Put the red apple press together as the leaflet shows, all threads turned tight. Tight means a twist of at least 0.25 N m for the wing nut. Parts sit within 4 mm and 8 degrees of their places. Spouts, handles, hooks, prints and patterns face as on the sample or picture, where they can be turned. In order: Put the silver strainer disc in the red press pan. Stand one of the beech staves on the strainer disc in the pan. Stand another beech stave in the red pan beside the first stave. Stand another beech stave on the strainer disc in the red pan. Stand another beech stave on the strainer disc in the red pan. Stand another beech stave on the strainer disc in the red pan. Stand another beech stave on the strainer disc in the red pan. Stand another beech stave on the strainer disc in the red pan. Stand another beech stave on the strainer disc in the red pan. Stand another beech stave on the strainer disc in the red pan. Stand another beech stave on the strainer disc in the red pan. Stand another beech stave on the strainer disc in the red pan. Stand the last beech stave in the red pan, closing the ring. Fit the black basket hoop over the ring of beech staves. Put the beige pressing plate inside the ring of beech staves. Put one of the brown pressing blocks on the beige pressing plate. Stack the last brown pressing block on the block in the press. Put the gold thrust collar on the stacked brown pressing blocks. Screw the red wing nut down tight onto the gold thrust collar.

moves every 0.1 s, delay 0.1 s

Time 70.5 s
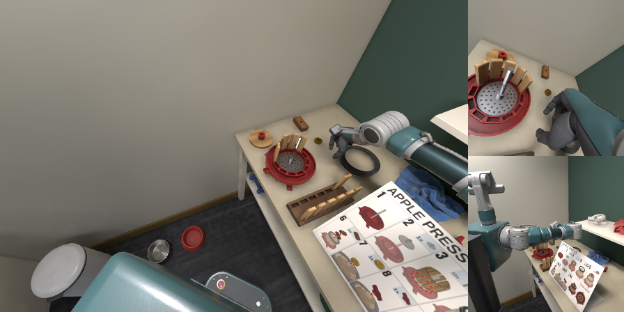C553 R593631350499600492505508600018t515524624i515570626m506543574r490540566l478539559e615565252

R518510474495481500500
R516511475496481499500
R515511477496482499500
R512511481497485499500
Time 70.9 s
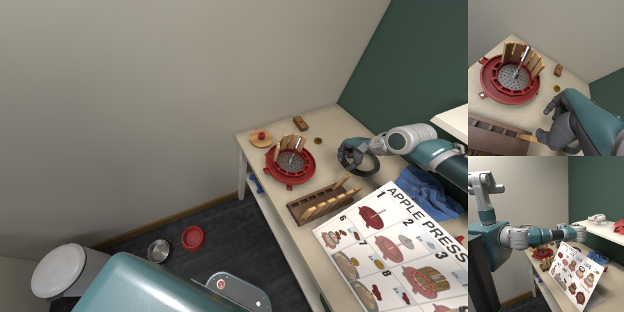C553 R600635340502599487478514597018t515524624i515570626m506544574r490540566l478539559e618566244

R508508487498490499500
R504503493499494499500
R500500497
hold
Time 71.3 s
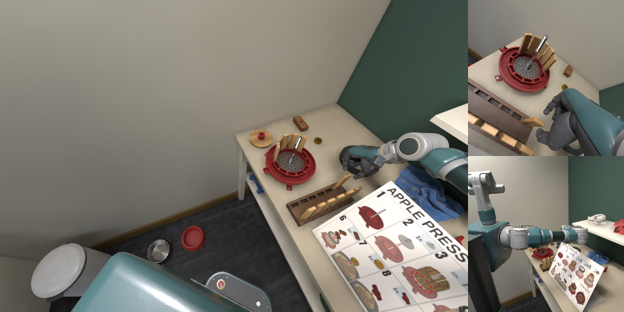C553 R605639334505599484463517591018t515524624i515570626m506544574r490540566l478539559e619568241

hold
R498506499t500502500i500496499
R498512499t500504501i500494500
R498516499t500504500
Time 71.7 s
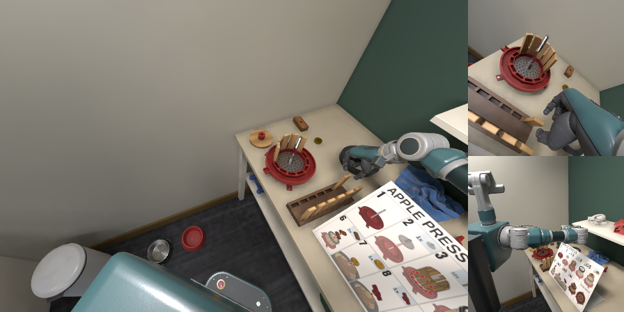C553 R605639334505599484463517591017t515524624i515569626m506544574r490540566l478539559e619568241

R499515500t500504500i500496500
R499512499t501506500i501494500
R499507499i501494500e499501503
R499503499t500504500i501495500
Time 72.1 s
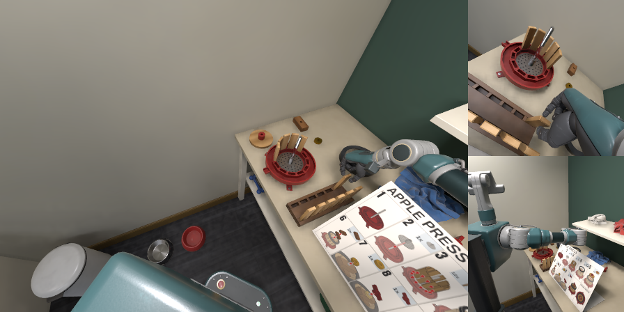C553 R605646334505599484463517591009t515529624i515563626m506544574r490540566l478539559e618571242

Rt500505500i501494500
Rt499505500i500494500
Rt500505500i500494500
Rt500504498i500495498m500500499
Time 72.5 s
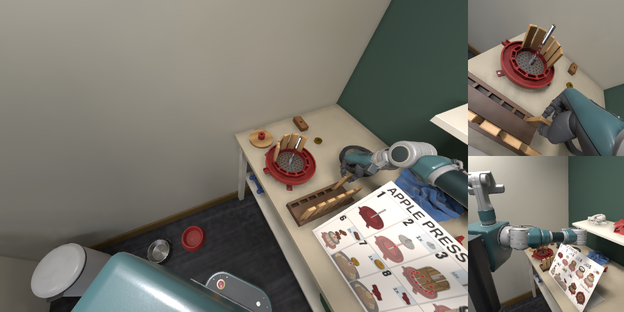C553 R605646334505599484463517591001t515534625i516557626m506544574r490540566l478539559e618570242

R499498499t501510497i502490496m500500497r500500498l501500498
R499490499t502515494i503486493r500500497
R498481500m500500497l501501497
R495480501500498500500t502516494i502485494m500500497r500500497
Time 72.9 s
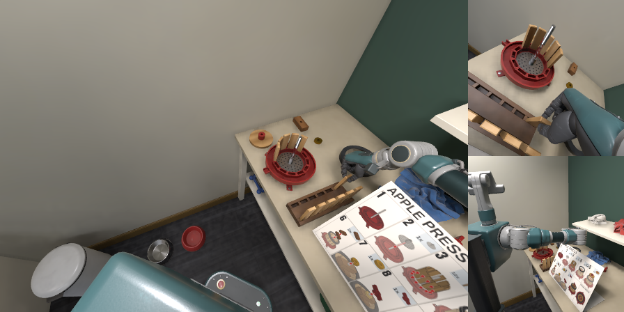C553 R605645334505599484463517591000t515534625i516555626m506544572r490540565l479539558e618570242

R490485501500494500500t502515495m500500497r500500497l501500497
R484486504501488500500m500500497r500500497l500500498
R479484506501484501500
R475483508502481501500t502514496i503484494m500500497r500500497l500500498
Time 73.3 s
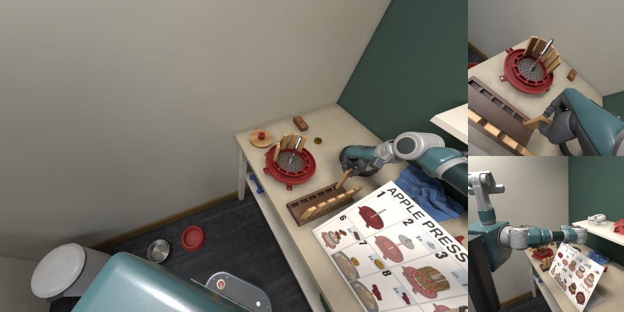C553 R602638335507599485455516588000t515536624i516556626m506544569r490540561l479539555e618568243

R474483508502480501500
R473484508502480501500
R473485508501480502500m500500497r500501498l500501498e493497517
R472488508501479502500
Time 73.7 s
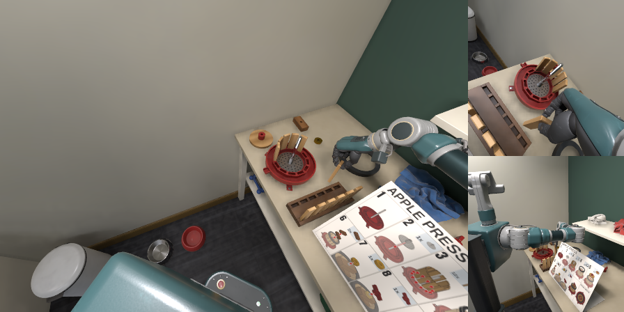C553 R592632339509599490433513573000t515536624i517556626m506544566r490540559l479540553e617568248

R471490509501479502500
R470493509501479502500m500501498r499501499l500501499
R470495509501480502500
R469498509501480502500
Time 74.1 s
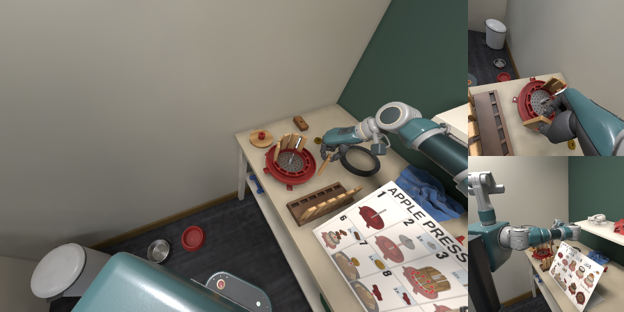C553 R581627343508599494414510550000t515536624i517556626m506545563r490541557l478541551e613567256

R469499509501480502500r500502499l500501500
R469500510501479502500
R469501510501479502500e477502529
R469503509500479502500
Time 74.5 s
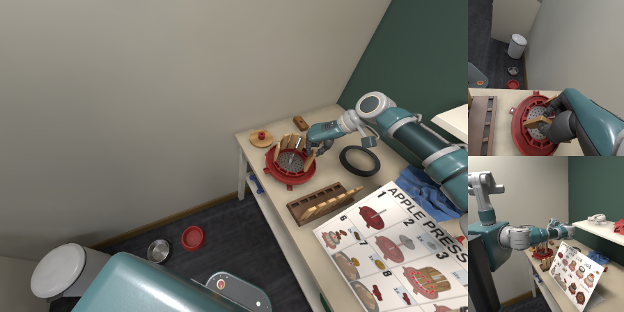C553 R567627347506600498402506519000t515536624i517556626m506545562r490543556l478542551e603570269

R470503509500480502500
R470505509500480502500
R470505510500480502500
R471506510500480502500
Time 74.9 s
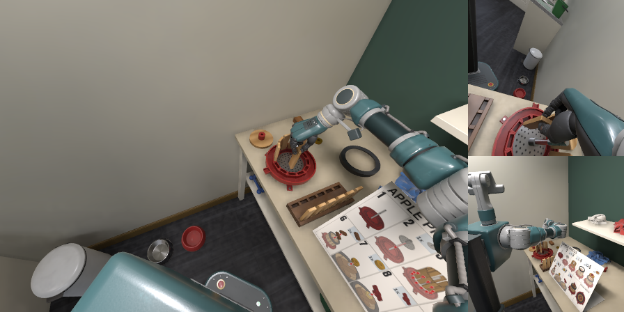C553 R555629351503600500401503490000t515536624i517556626m506545562r490543556l478542551e592572280

R472506509500481502500
R477505507500485501500
R483504504499489500500
R492502501500494500500
